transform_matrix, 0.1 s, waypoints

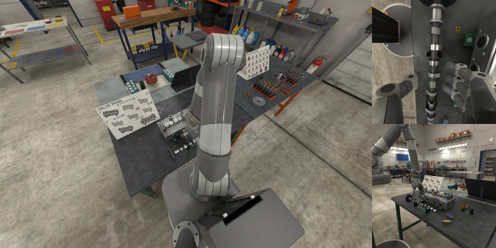R 388 -121 123, 0 0 -100, 99 11 0, 50, tips 0 -38 176, 30 35 178, 0 35 178, -30 35 178. Base. Head -26 55. Camera 5 125 959, 52 -25 -82, -44 -90 0
matrix: -0.109 0.994 0.000 0.388 0.994 0.109 0.001 -0.121 0.001 0.000 -1.000 0.123; gripper: 0.050; thumb: 0.000 -0.038 0.176; index: 0.030 0.035 0.178; middle: 0.000 0.035 0.178; ring: -0.030 0.035 0.178
base: 0.000 0.000 0.000
head: -0.459 0.957

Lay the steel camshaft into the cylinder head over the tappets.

matrix: -0.110 0.994 -0.001 0.388 0.994 0.110 0.001 -0.121 0.001 -0.001 -1.000 0.094; thumb: 0.000 -0.040 0.176; middle: 0.000 0.036 0.178; ring: -0.030 0.036 0.178
head: -0.441 0.965
